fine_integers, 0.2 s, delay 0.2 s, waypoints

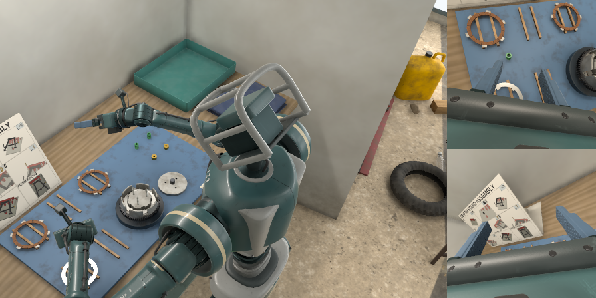R 668 -28 1109, 84 38 -39, 14 -85 -51, 110. L 457 264 997, 59 -29 -75, -43 -90 1, 62. Base. Camera -285 737 2233, 34 -61 -72, -82 -56 9
66801,-2761,110901,-22425,1894,-12959,11000,45723,26389,99736,27248,-6126,10234,6186,0,0,0

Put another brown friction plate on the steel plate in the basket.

64821,125,107401,-25696,-2653,-12717,11000,45654,26403,99724,27244,-6127,10234,6258,-36,-14,0
